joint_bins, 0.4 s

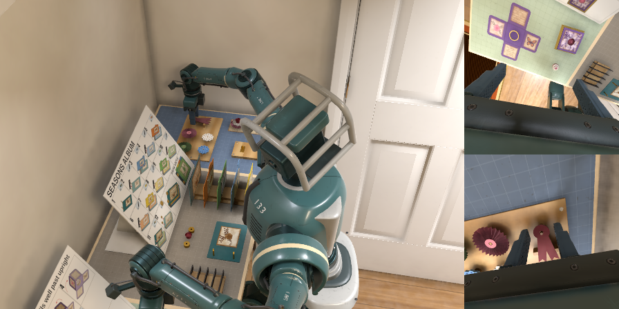R joints 95 74 -124 43 -67 72 -26, 372 -704 30, -1 0 -100, -16 -99 0, 40. L joints -12 122 27 116 124 -87 36, 356 322 283, 0 0 -100, 0 -100 0, 110. Torso joints 355. Base. Camera 143 1019 1461, 4 -73 -69, -100 -3 -2

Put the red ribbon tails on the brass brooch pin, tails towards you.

129 129 128 130 127 127 130 78 128 128 128 128 128 128 128 255 128 128 128 128
